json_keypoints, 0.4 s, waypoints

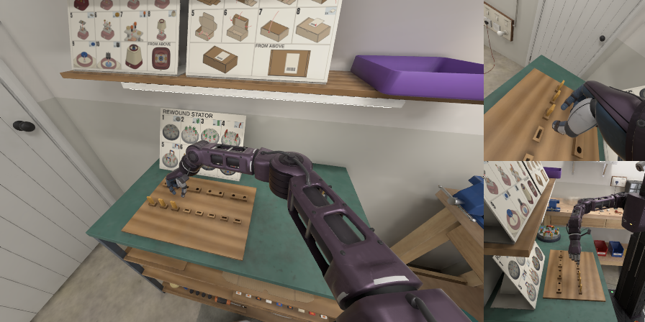R 535 166 964, -17 7 -98, 44 90 -1, 13, tips 13 21 104, 13 58 105, 5 36 62, -8 34 55, -18 33 50. Base. Head -7 39. Camera 137 -12 1420, 77 -10 -64, -13 -99 0
{"arm": {"points": [554.8, 158.0, 1082.4, 527.6, 151.4, 964.6, 542.2, 180.9, 964.1], "thumb": [12.8, 21.5, 104.5], "index": [12.7, 57.6, 105.2], "middle": [5.4, 36.4, 61.8], "ring": [-8.0, 34.2, 55.2], "little": [-18.3, 32.9, 49.9]}, "base": [0.0, 0.0, 0.000], "head": [-0.127, 0.687]}

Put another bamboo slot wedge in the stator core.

{"arm": {"points": [556.2, 193.2, 1077.3, 530.8, 184.5, 959.2, 541.7, 215.1, 959.0], "thumb": [12.9, 21.3, 104.5], "index": [12.3, 56.7, 105.0], "middle": [5.3, 36.3, 61.2], "ring": [-8.0, 34.2, 55.3], "little": [-18.2, 32.9, 50.0]}, "base": [0.0, -0.1, 0.000], "head": [-0.125, 0.689]}
